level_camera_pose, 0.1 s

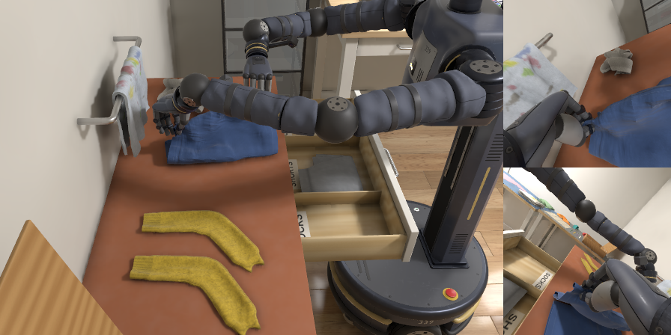R 36 681 1091, 2 89 -45, 4 -45 -89, 0, tips 14 38 124, 22 51 126, 4 49 126, -13 47 122, -28 49 109. L -194 712 1033, -9 99 11, 64 14 -76, 0, tips 15 -38 123, 21 -50 125, 4 -47 125, -13 -47 122, -28 -49 110. Base. Camera 1550, 0 63 77, 100 0 0
R509670523502589455504455411000t500500500i500500500m500500500r500500500l500500500 L452678508491599511564514424000t500500500i500500500m500500500r500500500l500500500 B500500500

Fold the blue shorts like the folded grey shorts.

R508674529503587451505451413000t506540478i497474487m502487493l500501500 L452680512492599510565513425000t505463479i496524486m502511493r500499500
